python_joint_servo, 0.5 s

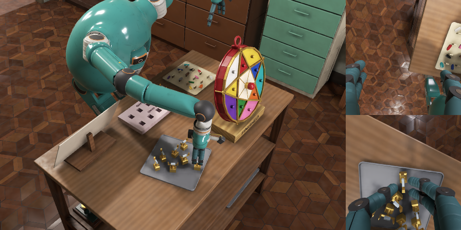R joints 118 62 -91 43 -73 89 -102, 665 -389 75, -1 1 -100, 32 -95 -1, 18, tips 0 -18 145, 12 17 147, -12 16 147. L joints 114 115 -60 122 -62 103 -51, 362 379 211, 1 0 -100, 0 -100 0, 126, tips 0 75 145, 12 -74 147, -12 -74 147. Torso joints 363. Base. Camera 994 -1187 1090, -35 64 -68, 87 50 2
right.servo_j([2.061, 1.080, -1.590, 0.754, -1.283, 1.550, -1.782])
right.gripper.move(0.018)
right.move_thumb(0.000, -0.018, 0.145)
right.move_index(0.012, 0.017, 0.147)
right.move_middle(-0.012, 0.016, 0.147)
left.servo_j([1.995, 2.000, -1.042, 2.123, -1.084, 1.798, -0.882])
left.gripper.move(0.126)
left.move_thumb(0.000, 0.075, 0.145)
left.move_index(0.012, -0.074, 0.147)
left.move_middle(-0.012, -0.074, 0.147)
torso.move(0.363)
base.move(0.000, 0.000, 0.000)

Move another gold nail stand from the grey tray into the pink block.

right.servo_j([2.038, 1.081, -1.589, 0.772, -1.287, 1.521, -1.780])
right.gripper.move(0.007)
right.move_thumb(0.000, -0.014, 0.146)
right.move_index(0.012, 0.011, 0.147)
right.move_middle(-0.012, 0.010, 0.147)
